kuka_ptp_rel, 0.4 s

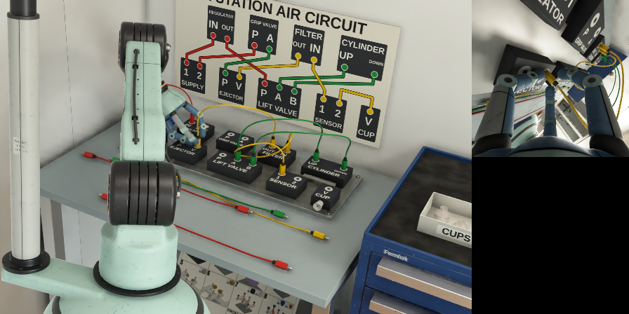R joints -26 52 65 -41 84 138, 545 107 66, -4 -69 -72, -10 -71 69, 27, tips 0 -19 145, 19 11 147, -20 11 147. Torso joints 261. Base. Camera -994 -445 934, 84 24 -49, 30 -95 6

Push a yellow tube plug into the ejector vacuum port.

PTP_REL {A1 -0.64, A2 -0.06, A3 -1.27, A4 0.31, A5 1.38, A6 -0.44}
GRIP(35.6)
SET_thumb({thumb_x 0.0, thumb_y -3.8, thumb_z 0.7})
